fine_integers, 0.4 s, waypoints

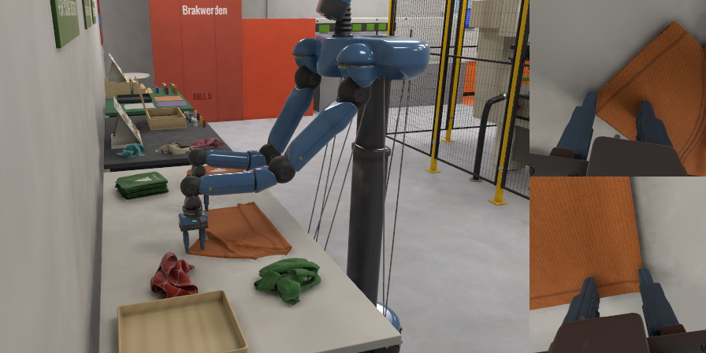R 571 -169 23, 0 0 -100, 100 1 0, 44. L 651 176 21, 0 0 -100, -100 -2 0, 44. Base. Camera 876 1766 800, -28 -91 -31, -96 29 0
57138,-16888,2298,22042,22365,-27,4393,65105,17610,2074,-22408,21989,65,4405,0,0,0

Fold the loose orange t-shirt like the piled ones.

56948,-16848,2032,22047,22368,109,4393,65066,17666,1790,-22405,21981,53,4405,-3,-10,-1
